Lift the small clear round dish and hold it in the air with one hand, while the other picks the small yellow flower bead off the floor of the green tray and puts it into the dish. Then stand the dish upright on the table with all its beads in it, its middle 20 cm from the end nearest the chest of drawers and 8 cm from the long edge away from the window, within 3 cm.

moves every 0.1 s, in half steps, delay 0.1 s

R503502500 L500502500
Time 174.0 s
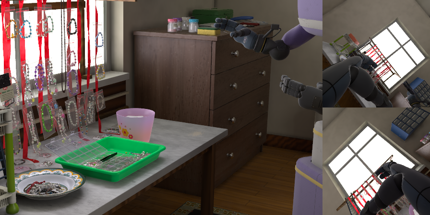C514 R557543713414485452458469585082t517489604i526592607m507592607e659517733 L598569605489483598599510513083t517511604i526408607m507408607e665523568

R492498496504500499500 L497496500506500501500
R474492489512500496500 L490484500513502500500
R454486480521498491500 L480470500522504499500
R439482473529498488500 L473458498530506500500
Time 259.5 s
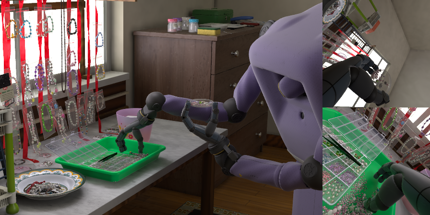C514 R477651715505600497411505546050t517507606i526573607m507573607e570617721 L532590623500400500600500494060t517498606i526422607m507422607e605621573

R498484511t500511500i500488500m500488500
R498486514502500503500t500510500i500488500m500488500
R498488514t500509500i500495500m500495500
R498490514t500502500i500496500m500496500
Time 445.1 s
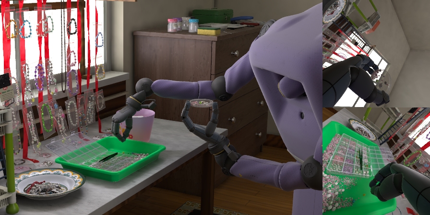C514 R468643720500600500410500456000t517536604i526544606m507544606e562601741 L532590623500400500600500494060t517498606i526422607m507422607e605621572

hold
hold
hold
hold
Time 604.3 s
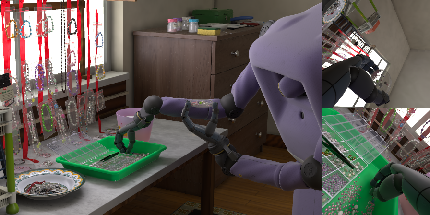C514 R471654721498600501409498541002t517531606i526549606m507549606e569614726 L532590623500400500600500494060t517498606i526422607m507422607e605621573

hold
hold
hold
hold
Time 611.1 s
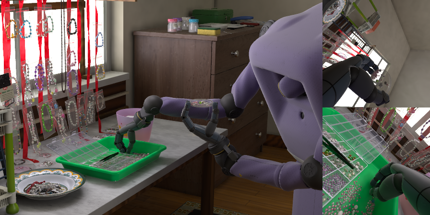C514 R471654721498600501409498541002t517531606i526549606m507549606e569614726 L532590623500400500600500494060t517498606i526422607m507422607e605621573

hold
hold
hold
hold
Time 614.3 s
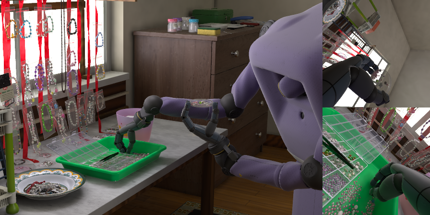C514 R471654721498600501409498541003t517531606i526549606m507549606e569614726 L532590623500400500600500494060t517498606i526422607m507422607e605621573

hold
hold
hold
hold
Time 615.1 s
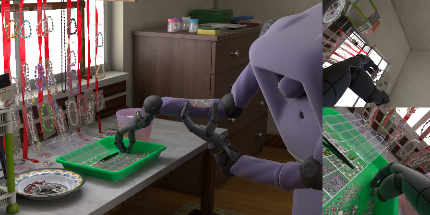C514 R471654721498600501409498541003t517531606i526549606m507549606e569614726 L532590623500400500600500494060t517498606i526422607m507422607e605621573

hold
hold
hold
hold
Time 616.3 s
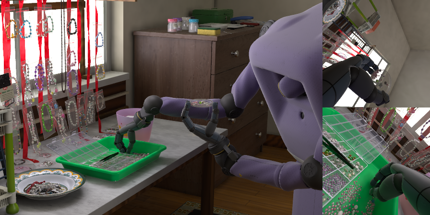C514 R471654721498600501409498541003t517531606i526549606m507549606e569614726 L532590623500400500600500494060t517498606i526422607m507422607e605621573

hold
hold
Rt500505500i500495500m500495500
hold
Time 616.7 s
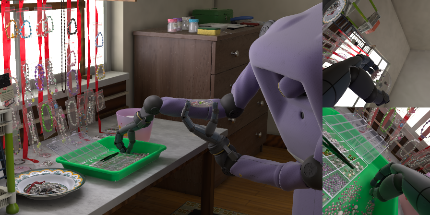C514 R471654721498600501409498541002t517531606i526549606m507549606e569614726 L532590623500400500600500494060t517498606i526422607m507422607e605621573

Rt500505500
Rt500501499i500501500m500501500
Ri500501500m500501500
hold
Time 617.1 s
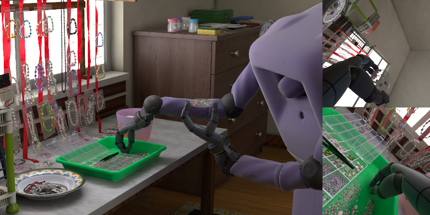C514 R471654721498600501409498541000t517534606i526546607m507546607e569614726 L532590623500400500600500494060t517498606i526422607m507422607e605621573

Rt500502500i500499500m500499500
hold
hold
hold
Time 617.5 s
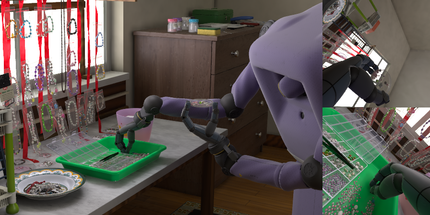C514 R471654721498600501409498541000t517535606i526546607m507546607e569614726 L532590623500400500600500494060t517498606i526422607m507422607e605621573

hold
hold
hold
hold
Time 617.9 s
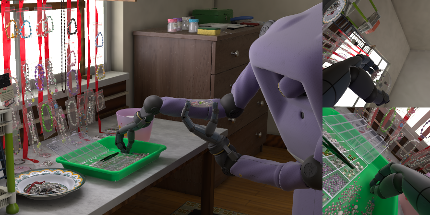C514 R471654721498600501409498541000t517535606i526546607m507546607e569614726 L532590623500400500600500494060t517498606i526422607m507422607e605621573

hold
hold
hold
hold
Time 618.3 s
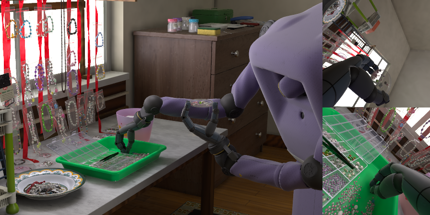C514 R471654721498600501409498541000t517535606i526546607m507546607e569614726 L532590623500400500600500494060t517498606i526422607m507422607e605621573

hold
hold
hold
hold
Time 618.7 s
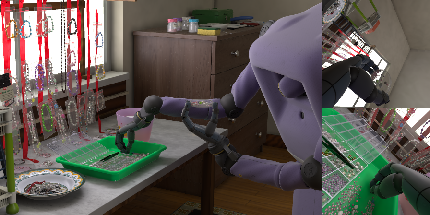C514 R471654721498600501409498541000t517535606i526546607m507546607e569614726 L532590623500400500600500494060t517498606i526422607m507422607e605621573

hold
hold
R502496499
R502490499
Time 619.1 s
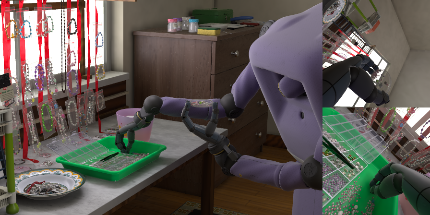C514 R471654721498600501409498541000t517535606i526546607m507546607e569614726 L532590623500400500600500494060t517498606i526422607m507422607e605621573

R501484502
R501476502i500499499m500499499
R502470499
R502468499
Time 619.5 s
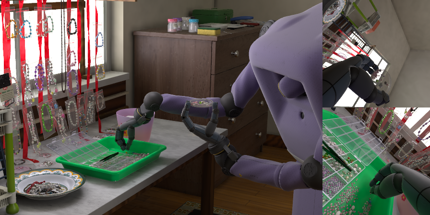C514 R472651721498600501409498541000t517535606i526546607m507546607e568613727 L532590623500400500600500494060t517498606i526422607m507422607e605621573

R502468499i500499500m500499500
R500472500
R500478500
hold
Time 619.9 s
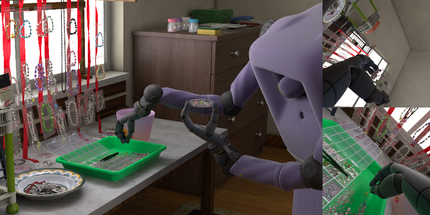C514 R471644721498600501409498541000t517535606i526546607m507546607e568612728 L532590623500400500600500494060t517498606i526422607m507422607e605621573

R502496499
hold
hold
hold
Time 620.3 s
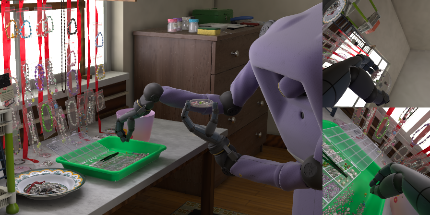C514 R471643721498600501409498541000t517535606i526546607m507546607e567612728 L532590623500400500600500494060t517498606i526422607m507422607e605621573

hold
hold
hold
hold
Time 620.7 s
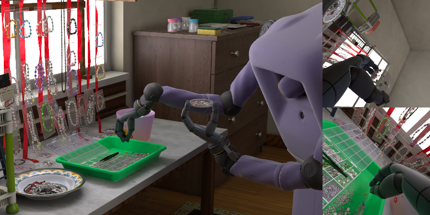C514 R471643721498600501409498541000t517535606i526546607m507546607e567612728 L532590623500400500600500494060t517498606i526422607m507422607e605621573

hold
hold
hold
hold
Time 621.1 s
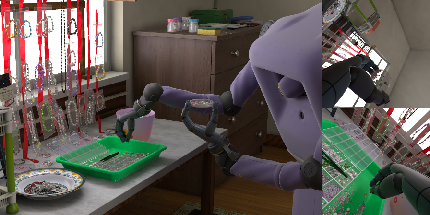C514 R471643721498600501409498541000t517535606i526546607m507546607e567612728 L532590623500400500600500494060t517498606i526422607m507422607e605621573

hold
hold
hold
hold
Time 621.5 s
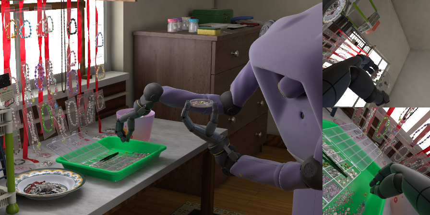C514 R471643721498600501409498541000t517535606i526546607m507546607e567612728 L532590623500400500600500494060t517498606i526422607m507422607e605621573

hold
hold
hold
hold
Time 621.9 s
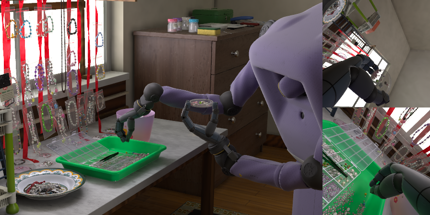C514 R471643721498600501409498541000t517535606i526546607m507546607e567612728 L532590623500400500600500494060t517498606i526422607m507422607e605621573

hold
hold
hold
hold
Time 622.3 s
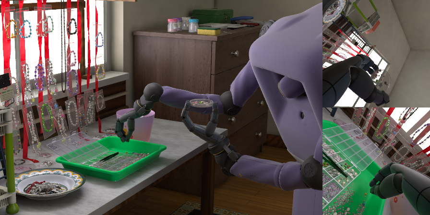C514 R471643721498600501409498541000t517535606i526546607m507546607e567612728 L532590623500400500600500494060t517498606i526422607m507422607e605621573

hold
hold
hold
hold
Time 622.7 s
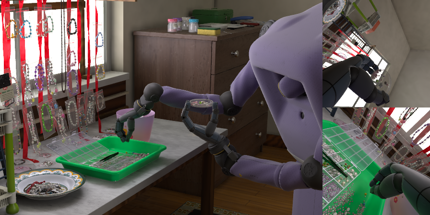C514 R471643721498600501409498541000t517535606i526546607m507546607e567612728 L532590623500400500600500494060t517498606i526422607m507422607e605621573

hold
hold
hold
hold
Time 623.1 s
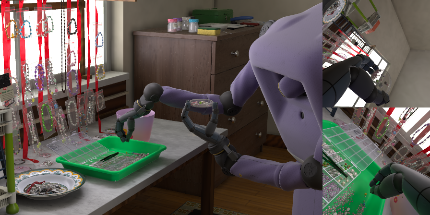C514 R471643721498600501409498541000t517535606i526546607m507546607e567612728 L532590623500400500600500494060t517498606i526422607m507422607e605621573

hold
hold
hold
hold
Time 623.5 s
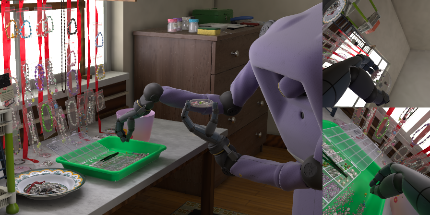C514 R471643721498600501409498541000t517535606i526546607m507546607e567612728 L532590623500400500600500494060t517498606i526422607m507422607e605621573

hold
hold
hold
hold
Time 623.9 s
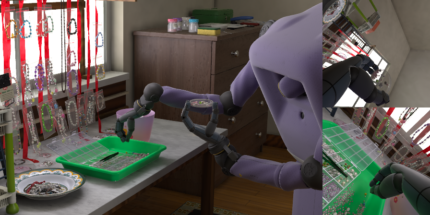C514 R471643721498600501409498541000t517535606i526546607m507546607e567612728 L532590623500400500600500494060t517498606i526422607m507422607e605621573

hold
hold
hold
hold
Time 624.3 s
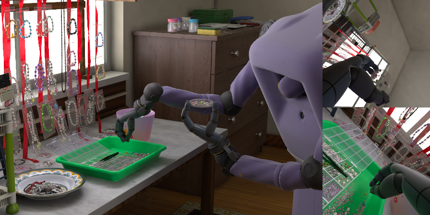C514 R471643721498600501409498541000t517535606i526546607m507546607e567612728 L532590623500400500600500494060t517498606i526422607m507422607e605621573

hold
hold
hold
hold
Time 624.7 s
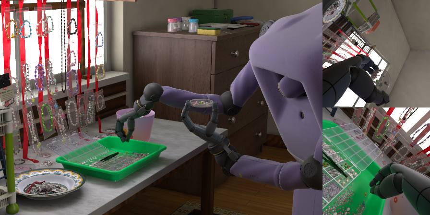C514 R471643721498600501409498541000t517535606i526546607m507546607e567612728 L532590623500400500600500494060t517498606i526422607m507422607e605621573

hold
hold
hold
hold
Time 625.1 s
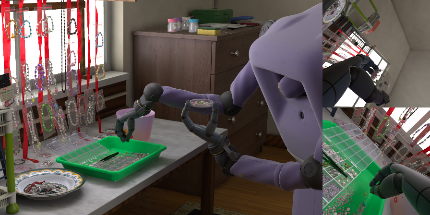C514 R471643721498600501409498541000t517535606i526546607m507546607e567612728 L532590623500400500600500494060t517498606i526422607m507422607e605621573

hold
hold
hold
hold
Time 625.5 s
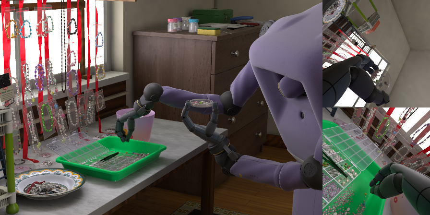C514 R471643721498600501409498541000t517535606i526546607m507546607e567612728 L532590623500400500600500494060t517498606i526422607m507422607e605621573

hold
hold
hold
hold
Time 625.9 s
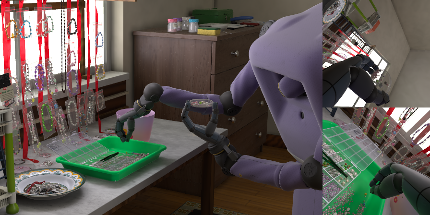C514 R471643721498600501409498541000t517535606i526546607m507546607e567612728 L532590623500400500600500494060t517498606i526422607m507422607e605621573

hold
hold
hold
hold
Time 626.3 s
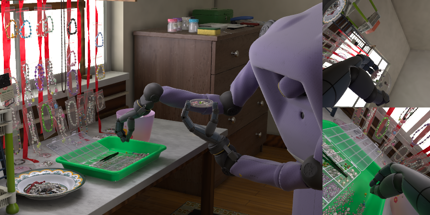C514 R471643721498600501409498541000t517535606i526546607m507546607e567612728 L532590623500400500600500494060t517498606i526422607m507422607e605621573

hold
Rt500500499i500501500m500501500
Rt500496500i500504500m500504500
Rt500493500i500507500m500507500
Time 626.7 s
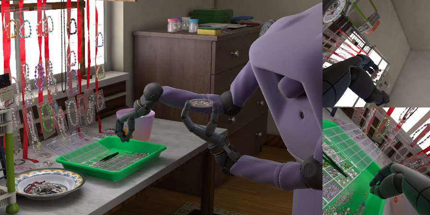C514 R471643721498600501409498541000t517535606i526546607m507546607e567612728 L532590623500400500600500494060t517498606i526422607m507422607e605621573

Rt500492500
Ri500504500m500504500
hold
hold
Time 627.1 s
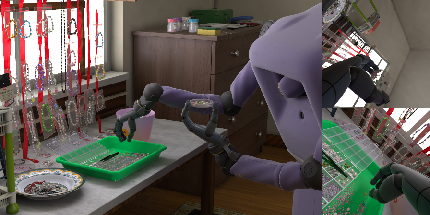C514 R471643721498600501409498541009t517528605i526553607m507553607e567612728 L532590623500400500600500494060t517498606i526422607m507422607e605621573

R502500499500498500500t500502500i500498500m500498500
R502504499499494498500t500505499i500497499m500497499
R503508500499486498500t500502500i500498500m500498500
R500514500499478496500t500504499i500497499m500497499
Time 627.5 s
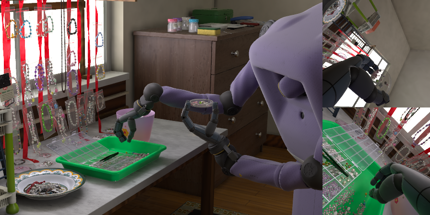C514 R471644721499600500408499538006t517530605i526551606m507551606e567612729 L532590623500400500600500494060t517498606i526422607m507422607e605621573

R500520500498472494500t500500501i500500501m500500501
R500522500498470494500i500501500m500501500
R502522499499470496500i500501500m500501500
R502524499499478498500
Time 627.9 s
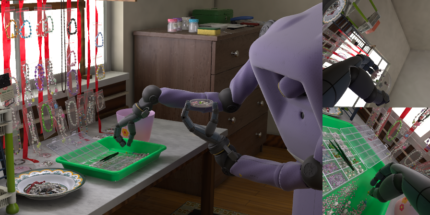C514 R471648721503600500402503518005t517530606i526551607m507551607e567610732 L532590623500400500600500494060t517498606i526422607m507422607e605621573

R502526499499490498500
R503524500
R502518499
R502512499
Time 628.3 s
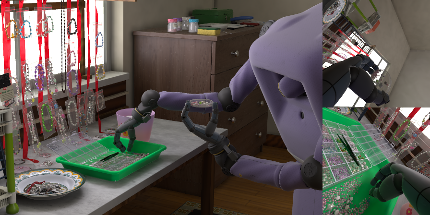C514 R471653721505600499401505511005t517530606i526551606m507551606e567610733 L532590623500400500600500494060t517498606i526422607m507422607e605621573

hold
hold
hold
hold
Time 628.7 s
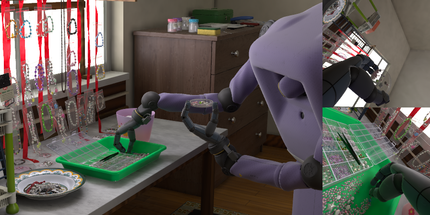C514 R471654721505600499401505511005t517530606i526551606m507551606e567610732 L532590623500400500600500494060t517498606i526422607m507422607e605621573

hold
hold
hold
hold
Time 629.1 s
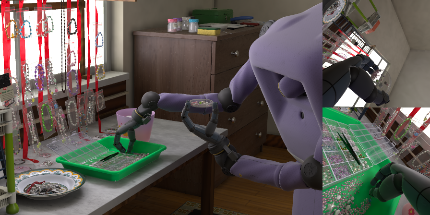C514 R471654721505600499401505511005t517530606i526551606m507551606e567610732 L532590623500400500600500494060t517498606i526422607m507422607e605621573

hold
hold
hold
hold
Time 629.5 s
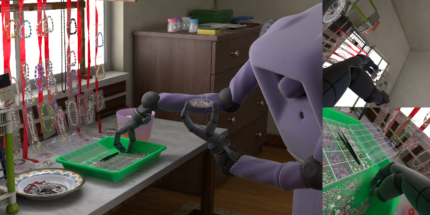C514 R471654721505600499401505511005t517530606i526551606m507551606e567610732 L532590623500400500600500494060t517498606i526422607m507422607e605621573

hold
hold
hold
hold
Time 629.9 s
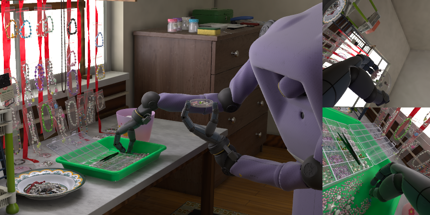C514 R471654721505600499401505511005t517530606i526551606m507551606e567610732 L532590623500400500600500494060t517498606i526422607m507422607e605621573

hold
hold
hold
hold
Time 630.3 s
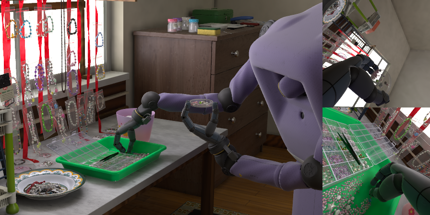C514 R471654721505600499401505511005t517530606i526551606m507551606e567610732 L532590623500400500600500494060t517498606i526422607m507422607e605621573

hold
hold
hold
hold
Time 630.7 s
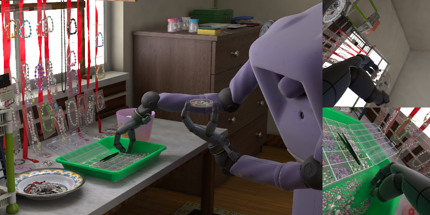C514 R471654721505600499401505511005t517530606i526551606m507551606e567610732 L532590623500400500600500494060t517498606i526422607m507422607e605621573

hold
hold
hold
hold
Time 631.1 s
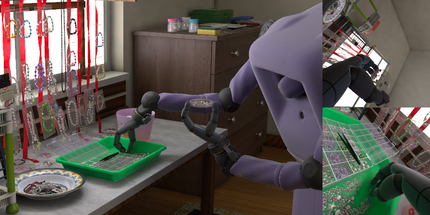C514 R471654721505600499401505511005t517530606i526551606m507551606e567610732 L532590623500400500600500494060t517498606i526422607m507422607e605621573

hold
hold
hold
hold
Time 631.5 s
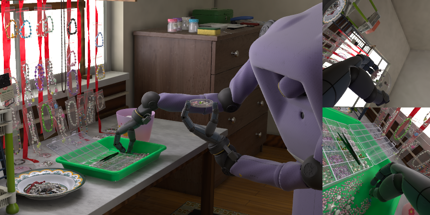C514 R471654721505600499401505511005t517530606i526551606m507551606e567610732 L532590623500400500600500494060t517498606i526422607m507422607e605621573

hold
hold
hold
hold
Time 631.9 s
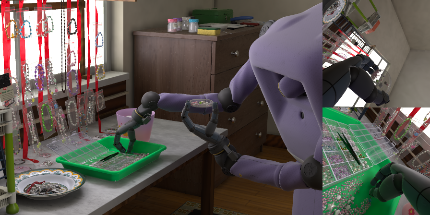C514 R471654721505600499401505511005t517530606i526551606m507551606e567610732 L532590623500400500600500494060t517498606i526422607m507422607e605621573

hold
hold
hold
hold
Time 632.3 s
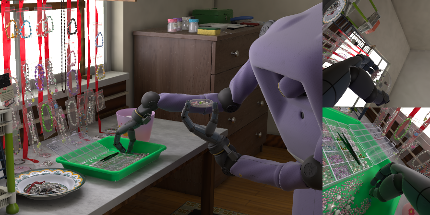C514 R471654721505600499401505511005t517530606i526551606m507551606e567610732 L532590623500400500600500494060t517498606i526422607m507422607e605621573

hold
R502502499
hold
hold
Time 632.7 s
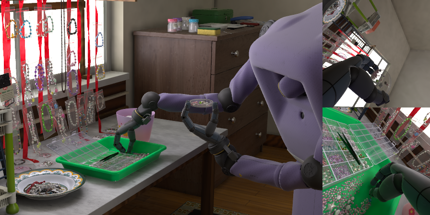C514 R471654721505600499401505511005t517530606i526551606m507551606e567610732 L532590623500400500600500494060t517498606i526422607m507422607e605621573

hold
R502500499500500503500
hold
hold
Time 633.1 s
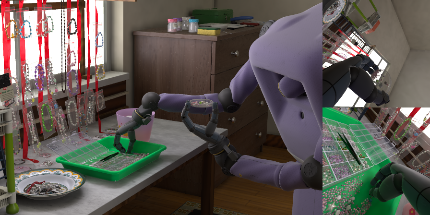C514 R471655720504600499401504511005t517530606i526551606m507551606e567610732 L532590623500400500600500494060t517498606i526422607m507422607e605621573

hold
hold
hold
hold
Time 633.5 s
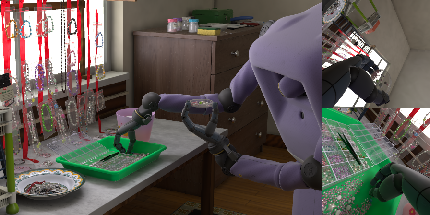C514 R471655720504600499401504511005t517530606i526551606m507551606e567610732 L532590623500400500600500494060t517498606i526422607m507422607e605621573

hold
hold
hold
hold
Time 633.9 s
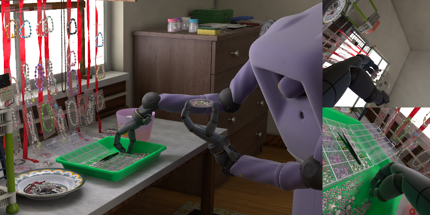C514 R471655720504600499401504511005t517530606i526551606m507551606e567610732 L532590623500400500600500494060t517498606i526422607m507422607e605621573

hold
hold
hold
hold
